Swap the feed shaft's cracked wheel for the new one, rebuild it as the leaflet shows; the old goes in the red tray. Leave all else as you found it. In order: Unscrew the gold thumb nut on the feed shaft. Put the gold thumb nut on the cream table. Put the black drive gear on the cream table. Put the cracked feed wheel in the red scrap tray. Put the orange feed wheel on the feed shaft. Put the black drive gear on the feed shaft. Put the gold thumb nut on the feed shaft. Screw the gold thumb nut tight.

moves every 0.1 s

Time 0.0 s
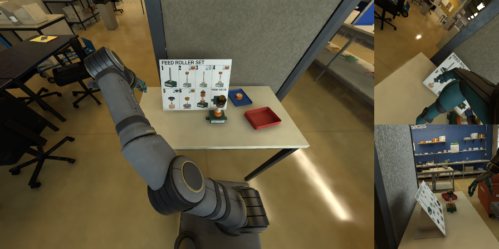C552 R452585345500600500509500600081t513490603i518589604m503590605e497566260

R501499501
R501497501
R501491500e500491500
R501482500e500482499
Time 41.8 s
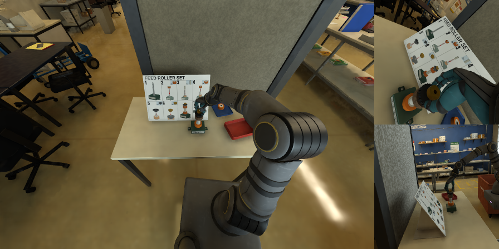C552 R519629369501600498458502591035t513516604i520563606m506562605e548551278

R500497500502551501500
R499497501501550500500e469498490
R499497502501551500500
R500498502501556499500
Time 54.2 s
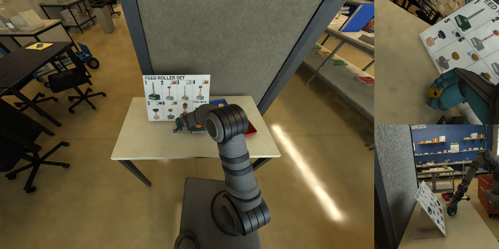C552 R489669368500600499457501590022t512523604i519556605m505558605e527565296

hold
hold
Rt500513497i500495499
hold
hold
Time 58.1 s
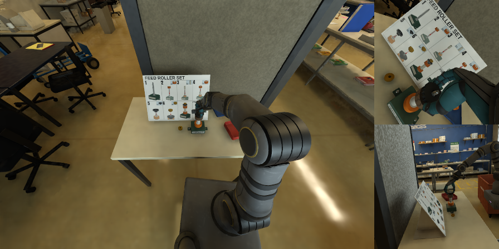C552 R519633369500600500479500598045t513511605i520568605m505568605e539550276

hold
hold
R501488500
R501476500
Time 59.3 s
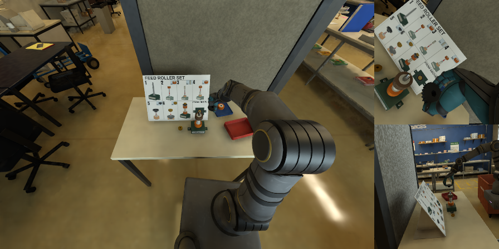C552 R538623370500600500479500598045t513510604i520567605m506568605e544548271

R537535501
R526540500
R515541500
R507541500
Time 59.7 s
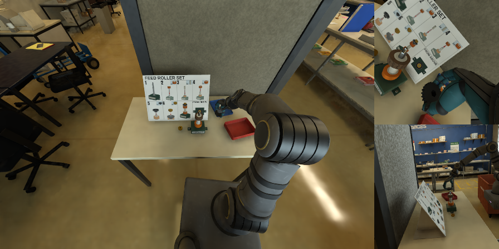C552 R548635370500600500479500598045t513510604i520567605m505567605e547550277

R503540500
R501540500
R501539500
R500539500
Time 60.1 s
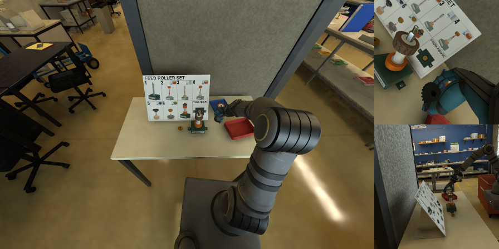C552 R549648370500600500479500598045t513510604i520567605m505567605e551554283

R500539500
R500539500
R501536500
R501533500
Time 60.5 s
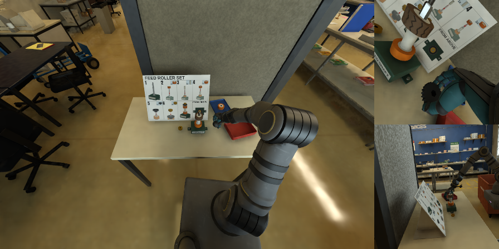C552 R549661370500600500479500598045t513510604i520567605m505567605e558559289

R500525500
R500518500
R500510500
hold
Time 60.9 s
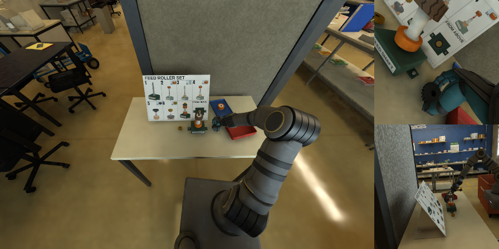C552 R549668370500600500479500598045t513510604i520567605m505567605e565564292

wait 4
R500500500
R499500500
Rt501521496m500489498
hold
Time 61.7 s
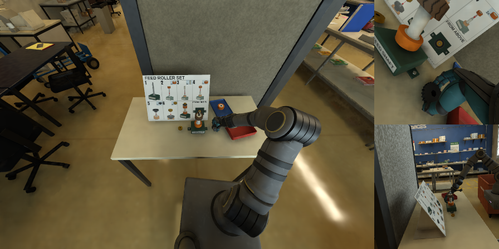C552 R549668370500600500479500598045t513510604i520567605m505567605e566564292

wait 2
Rt500511499i499495500m500495499
Rt500501500i500500501m500499500
R501499500t500499500i500501500m500501500
R501498500t500499500i500501500m500502500
Rt500498500i500502499m500502500
R500495500t500498500i500503500m500503500
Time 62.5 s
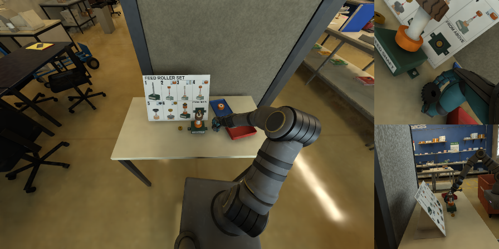C552 R549668370500600500479500598049t513507604i520569605m506570605e565564292

R500484500t500493500i500508500m500507500
R500470500t500498500i500503500m500503500
R500452500t500497500i500504500m500504500
R500438500
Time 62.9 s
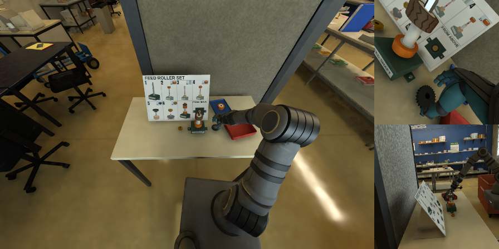C552 R549660369500600500479500598058t513504604i520574605m506574605e558559289

R500430501
R499427500
R491430500
R480434499
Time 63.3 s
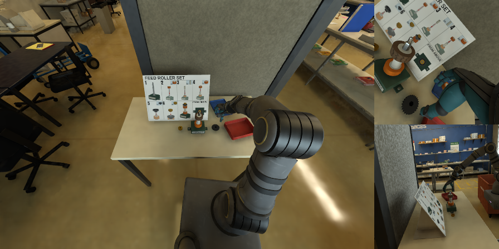C552 R548637370500600500479499598061t513503604i520576605m506576605e547551278

R463447499
R449461499
R438476499
R436488499
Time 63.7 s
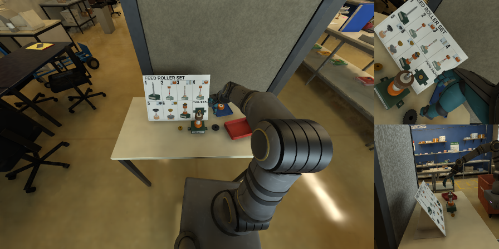C552 R533623369500600500479500598061t513503604i520576605m506576605e543548271

R447506499
R464523499
R481535500
R492540500t500503500i500497500m500497500
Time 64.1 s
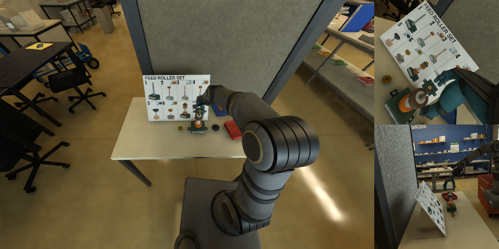C552 R519628369500600500479500598061t513503604i520576605m506576605e539549273

R497537500t500504500i499498500m500498500
R500532500t500510500i499496500m500495500
R501521500t499504500i500496500
R501511500t499505500i500491500m500491500
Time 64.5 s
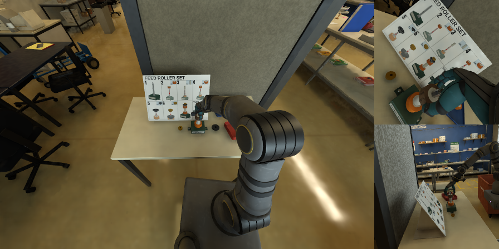C552 R518638369500600500479500598052t513508605i520573605m506573605e538551278

Rt500504500i500495500m500495500
R501501500t500504500i500495500m500495500
Rt500501500i500499500m500499500
Rt500508499i500496499m500495499
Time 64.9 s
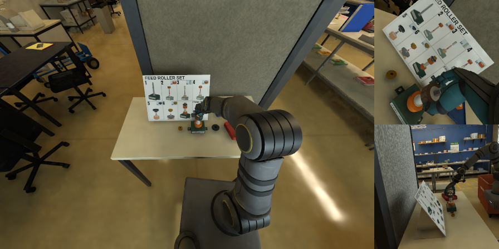C552 R518639369500600500479500598043t513511605i520566605m506568605e538551278

Rt501516498i499493499m499491498
Rt501520496i499491498m499489497
Ri499492499
Rt501521496i500490499m500488497
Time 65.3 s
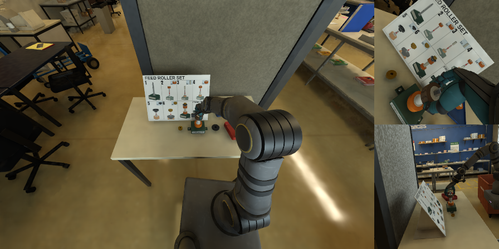C552 R518640369500600500479500598040t513513604i519564605m505566605e538551278

Rt501520496
hold
R501493500
R501481500
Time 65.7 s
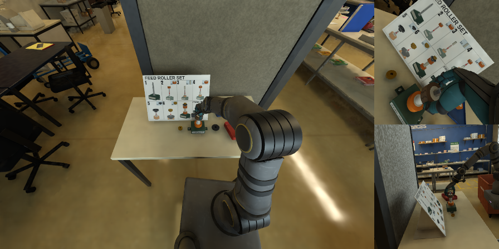C552 R518639369500600500479500598040t513513604i520564605m505566605e538551278

R501468500
R501460500
R505457501500501500500
R512457503500502500500
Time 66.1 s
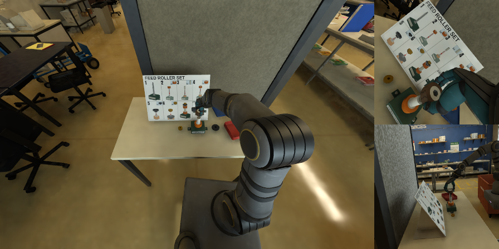C552 R519628369500600500479500598040t513513604i520564605m505566605e539549273

R526465506500505500500
R545478510500510500500
R560491512500513500500
R568501512500515500500
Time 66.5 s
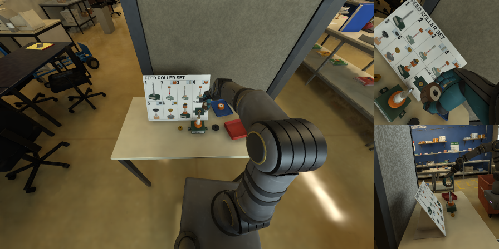C552 R530619372500600500488500599040t513513604i521564605m505566605e541549271

R570509509500516500500
R570516504500517500500
R568522499500517500500
R566528494500516499500
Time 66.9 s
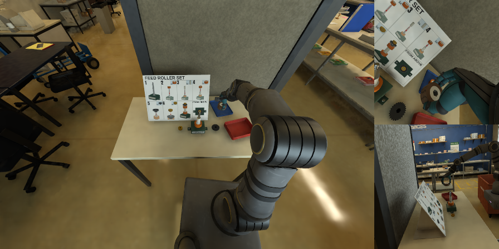C552 R553623374499600500506500600040t513513604i521564605m505566605e544549274

R564532490499516499500
R563534489500516500500
R561536488500515500500
R558538489500515500500
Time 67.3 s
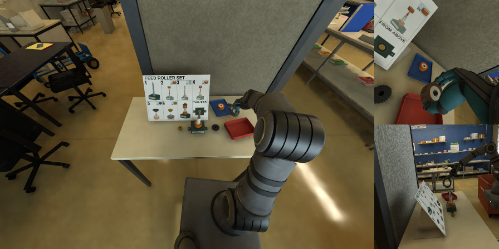C552 R573634370499600500523500597040t513513604i520564605m505566605e548551279

R549541490500512499500
R537544492500510499500
R525543495
R514539497500504500500
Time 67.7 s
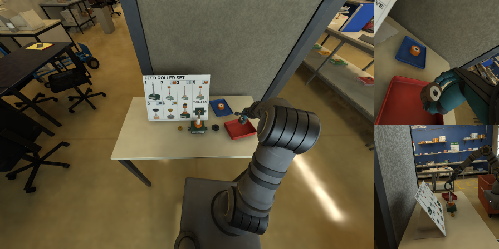C552 R587648368500600500535500594040t513513604i520564605m505566605e553555285

R507529498
hold
hold
R500501500
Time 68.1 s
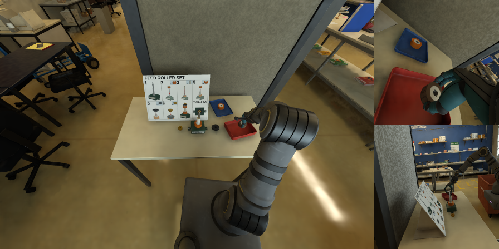C552 R588655367500600500537500593040t513513604i520564605m505566605e557557288

hold
Rt500521496i498490498
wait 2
R500510500
R500521500
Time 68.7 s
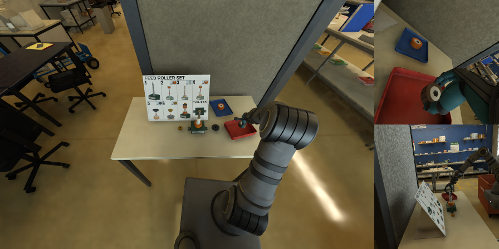C552 R588657367500600500537500593040t512513604i519564605m505566605e557558288

R500530500
R500531501
R500526501
R500519501
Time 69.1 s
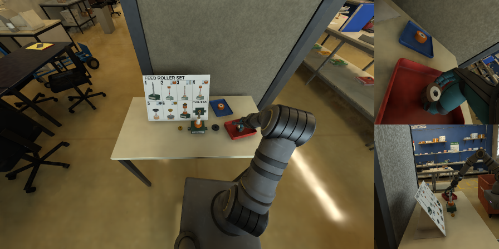C552 R588666367500600500537500593040t512513604i519564605m505566605e561562292

R501510500
R500504500
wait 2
Rt501511498i500495499m500494499
Rt500499500i500499500m500499500
R500499500i500501500m500501500
Rt500499500i500502500m500502500
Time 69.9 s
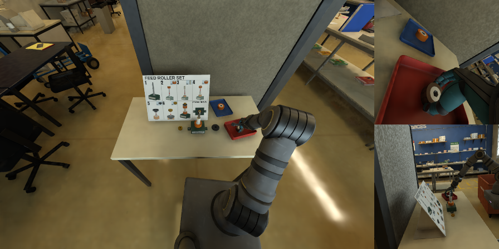C552 R588668367500600500537500593043t512510604i520565605m505567605e563563293

R500498500t500499500i500503500m500502500
R501495500t500498500i500503500m500503500
R501483500t500492500i500508500m500508500
R500471502500499500500t501494500m500506500
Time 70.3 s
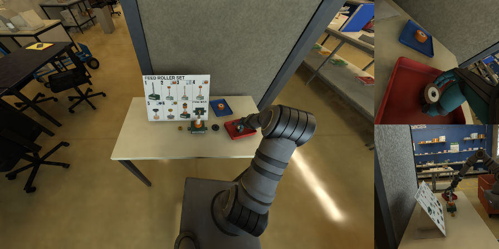C552 R588665367500600500537500593053t512506605i520570605m505573605e562562292

R495459511500497500500i500506500
R489456522500494500500e475491496
R480466538500490500500
R474480551500486500500i500501500
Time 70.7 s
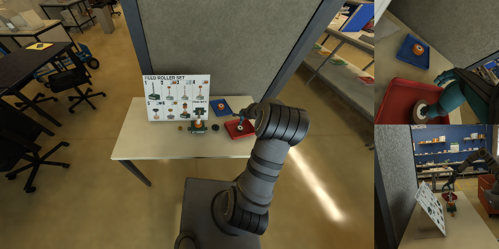C552 R584653375500600500530500596058t513504604i520574605m505575605e555559291

R470492560500484500500
R469498563500483500500m500501500
R468500563500482500500
R468501563501482500500
